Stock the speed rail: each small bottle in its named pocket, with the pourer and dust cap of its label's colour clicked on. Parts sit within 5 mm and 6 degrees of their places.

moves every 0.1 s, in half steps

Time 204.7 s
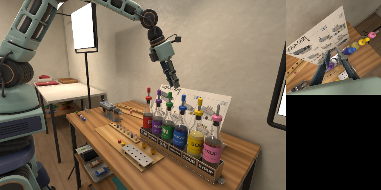C514 R537527414542589515533500406028e424436398

R463538591502486498500
R459540591502486498500
R456544588500488500500
R456544586500488500500
R455546582502486498500
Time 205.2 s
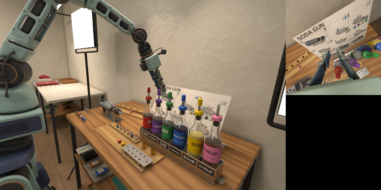C514 R526538438541589520544500410028e421435405

R453548582502486498500
R453548582500486500500
R452550584500486500500
R451550581502486500500
R449550581502486500500
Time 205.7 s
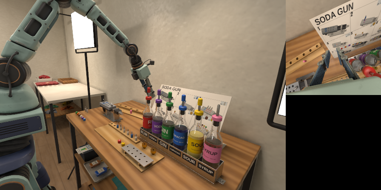C514 R514550458540588525554500416028e422437412

R451550581502486498500
R453550580500486498500
R451550579500486500500
R451552583502486500500
R451552581502486498500
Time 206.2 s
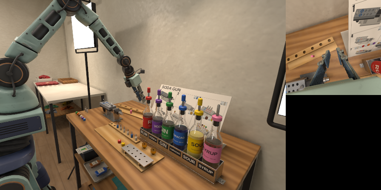C514 R500566483536588532566500425028e423443423

R451550579502486498500
R451550579502488498500
R453550578502488498500
R451552579500488500500
R453548578500488500500
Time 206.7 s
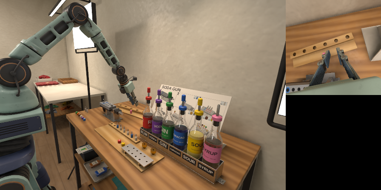C514 R487580504533587536574500433028e423452438

R462540565502490498500
R473530546502492498500
R484516524
hold
hold
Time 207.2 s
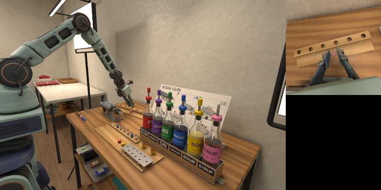C514 R480587515532587539578500437028e422458445

R502498500
R500504502
R498524502
R496542501
R498548500
